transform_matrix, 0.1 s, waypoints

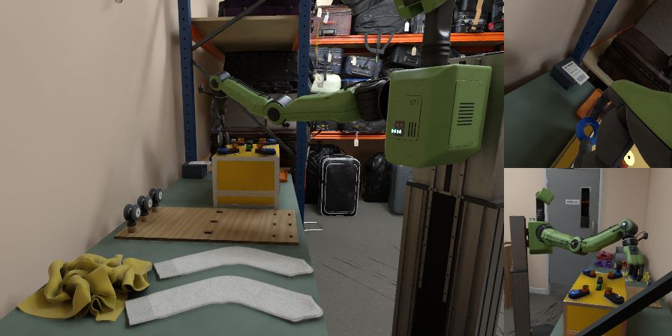R 379 -762 273, 7 12 -99, -26 -95 -14, 20, tips 17 23 106, 17 70 108, 6 45 63, -10 43 56. Base. Camera 804 553 391, -41 -89 -20, -91 42 0
matrix: 0.962 -0.265 0.068 0.379 -0.271 -0.955 0.123 -0.762 0.032 -0.137 -0.990 0.273; gripper: 0.020; thumb: 0.017 0.023 0.106; index: 0.017 0.070 0.108; middle: 0.006 0.045 0.063; ring: -0.010 0.043 0.056
base: 0.000 0.000 0.000

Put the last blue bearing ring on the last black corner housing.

matrix: 0.962 -0.266 0.065 0.379 -0.272 -0.954 0.122 -0.762 0.029 -0.135 -0.990 0.274; gripper: 0.005; thumb: 0.018 0.029 0.105; index: 0.018 0.065 0.106; middle: 0.006 0.044 0.063
base: 0.000 0.000 -0.095
